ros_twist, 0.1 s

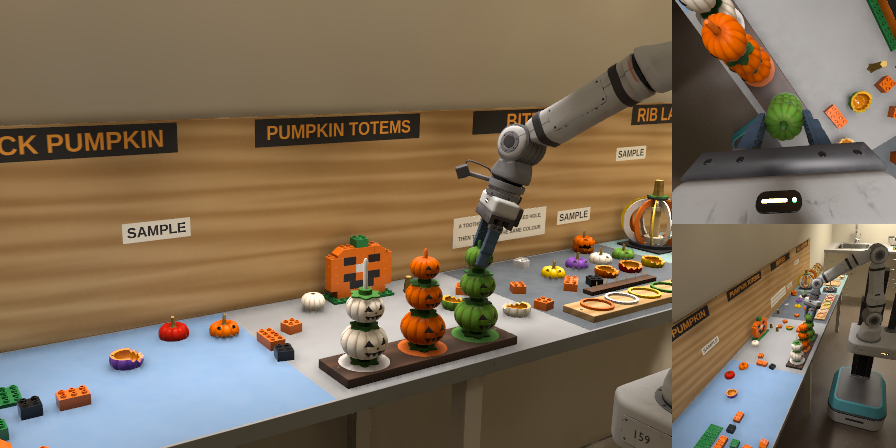R 213 -389 975, 26 -16 -95, -52 -85 0, 52. Base. Camera 1152 578 1334, -52 -82 -22, -84 54 1

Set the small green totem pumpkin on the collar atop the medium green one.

twist: {linear: {x: -0.001, y: 0.000, z: -0.006}, angular: {x: 0.00, y: 0.00, z: 0.00}}
gripper: {position: 0.066}
cmd_vel: {linear: {x: 0.000, y: 0.000}, angular: {z: 0.00}}
